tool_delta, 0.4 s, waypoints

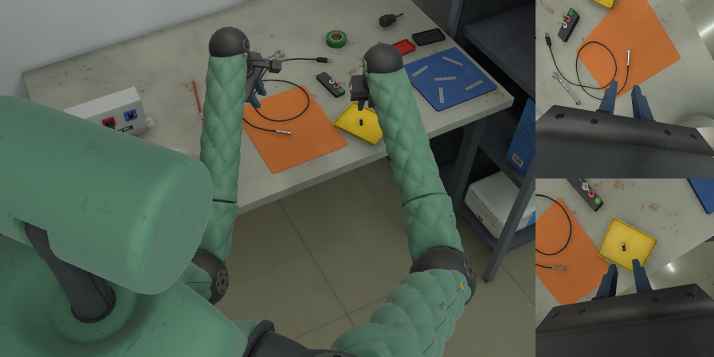R 204 1112 1138, -4 94 35, 100 3 4, 27. L -68 1071 1134, 25 94 22, -40 31 -86, 26. Camera 1224, -3 77 63, 100 4 0

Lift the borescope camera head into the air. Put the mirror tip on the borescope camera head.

R509499564494489508500 L523494606469510474500
